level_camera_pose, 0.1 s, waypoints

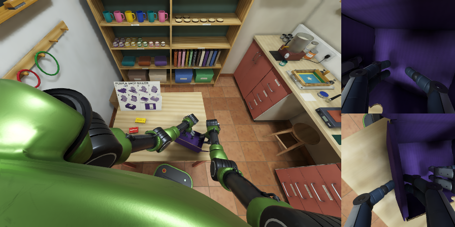R 276 972 287, -35 93 -10, -83 -26 49, 15, tips 0 -14 143, 12 17 146, -12 19 146. L 166 984 335, 30 90 -33, -85 41 34, 30, tips 0 23 144, 12 -24 147, -12 -24 147. Base. Camera 1812, 0 86 50, 100 0 0
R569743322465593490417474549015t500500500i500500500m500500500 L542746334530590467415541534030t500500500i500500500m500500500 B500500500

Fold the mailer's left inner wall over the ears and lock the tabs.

R569745322472595486414482549000t500515493i500483493m500484494 L541749333530589467416541534063t500533502i500501500
